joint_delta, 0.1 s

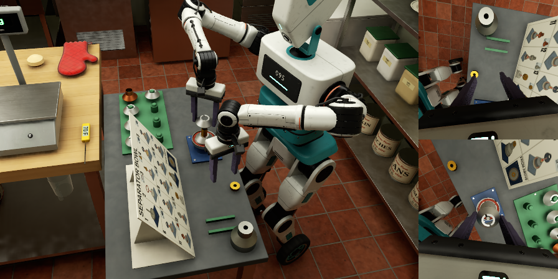R joints 118 27 -103 104 115 -84 33, 407 -83 1033, 0 0 -100, 64 -77 0, 66. L joints 127 29 -124 93 -59 77 -42, 482 161 1021, 0 0 -100, 100 -5 0, 68. Torso joints 357. Base. Camera 967 785 1953, -40 -59 -70, -85 53 4

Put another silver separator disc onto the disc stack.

R492500495505491508504490 L500500500499500500500500 B500500500
